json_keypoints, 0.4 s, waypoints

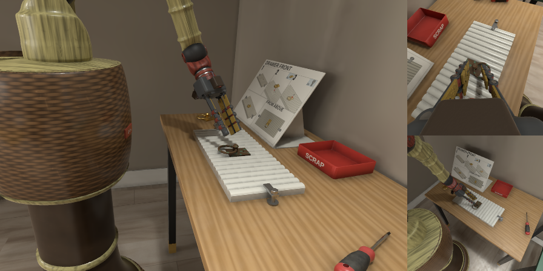R 496 85 76, 45 -48 -76, -72 -69 1, 32. Base. Camera 430 -694 358, -2 93 -37, 100 3 4
{"arm": {"points": [442.0, 142.0, 167.0, 514.4, 102.7, 76.0, 477.0, 66.8, 76.5]}, "base": [0.0, 0.0, 0.000]}

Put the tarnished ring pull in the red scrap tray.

{"arm": {"points": [462.1, 123.7, 131.3, 534.5, 84.5, 40.3, 497.1, 48.5, 40.8]}, "base": [0.0, -0.1, 0.000]}
